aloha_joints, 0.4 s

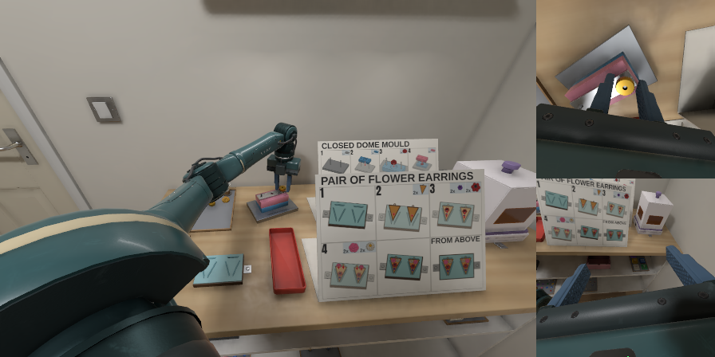R joints -18 50 76 138 -67 82 -32, 299 -342 1127, 77 54 -34, 63 -67 38, 110. L joints 70 45 -50 55 -116 102 27, 566 443 885, 0 0 -100, 41 -91 0, 33. Torso joints 334. Base. Head 44 31. Camera 94 63 1286, 62 60 -51, 70 -72 0
[1.220, 0.788, -0.881, 0.966, -2.030, 1.772, 0.468, 0.30, -0.313, 0.875, 1.329, 2.404, -1.170, 1.436, -0.554, 1.00, 0.334, 0.000, 0.000, 0.000, 0.769, 0.540]

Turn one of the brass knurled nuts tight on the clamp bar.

[1.189, 0.770, -0.803, 0.969, -2.086, 1.797, 1.396, 0.30, -0.313, 0.875, 1.329, 2.404, -1.170, 1.436, -0.554, 1.00, 0.334, 0.000, 0.000, 0.000, 0.766, 0.540]
